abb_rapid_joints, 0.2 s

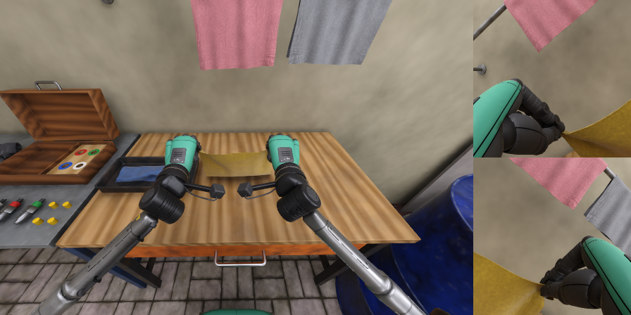R joints 17 29 -36 131 144 58 -124, 529 -106 1006, 79 -1 -61, 61 0 79, 0, tips 16 43 125, 21 51 126, 8 49 127, -12 47 122, -28 49 109. L joints 15 34 -33 133 -33 -56 59, 525 123 1007, 79 -1 -61, -61 0 -79, 0, tips 13 -45 123, 22 -48 125, 6 -50 128, -13 -47 122, -28 -49 110. Torso joints 250. Base. Head 0 34. Camera 140 0 1311, 75 0 -66, 0 -100 0
T_ROB_R: MoveAbsJ [16.9,29.1,-35.6,131.1,143.7,58.3,-124.2], vmax, fine, tool0;
T_ROB_R: g_MoveTo 0.0;
T_ROB_R: Set_thumb [16.0,43.4,125.5];
T_ROB_R: Set_index [21.5,51.4,126.0];
T_ROB_R: Set_middle [8.0,49.2,127.1];
T_ROB_R: Set_ring [-12.3,47.3,122.0];
T_ROB_R: Set_little [-27.8,48.8,108.7];
T_ROB_L: MoveAbsJ [15.3,34.1,-33.2,133.1,-33.4,-56.3,59.0], vmax, fine, tool0;
T_ROB_L: g_MoveTo 0.0;
T_ROB_L: Set_thumb [13.3,-45.1,123.5];
T_ROB_L: Set_index [21.7,-48.3,125.0];
T_ROB_L: Set_middle [5.9,-50.4,127.5];
T_ROB_L: Set_ring [-12.6,-46.8,121.6];
T_ROB_L: Set_little [-27.9,-49.3,109.5];
Set_torso [250.3];
Set_base [0.0,0.0,0.0];
Set_head [-0.1,34.5];

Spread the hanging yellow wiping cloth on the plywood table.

T_ROB_R: MoveAbsJ [13.3,30.4,-36.3,133.8,144.0,60.5,-124.4], vmax, fine, tool0;
T_ROB_R: Set_thumb [19.3,81.3,106.3];
T_ROB_R: Set_index [18.8,29.7,116.6];
T_ROB_R: Set_middle [4.7,36.9,120.1];
T_ROB_R: Set_little [-27.8,49.3,109.2];
T_ROB_L: MoveAbsJ [11.4,35.7,-33.8,135.9,-33.9,-58.3,59.6], vmax, fine, tool0;
T_ROB_L: g_MoveTo 0.3;
T_ROB_L: Set_thumb [19.4,-76.1,106.4];
T_ROB_L: Set_index [18.8,-30.5,116.7];
T_ROB_L: Set_middle [4.8,-37.7,120.1];
T_ROB_L: Set_ring [-12.6,-47.2,121.5];
T_ROB_L: Set_little [-27.9,-49.7,109.5];
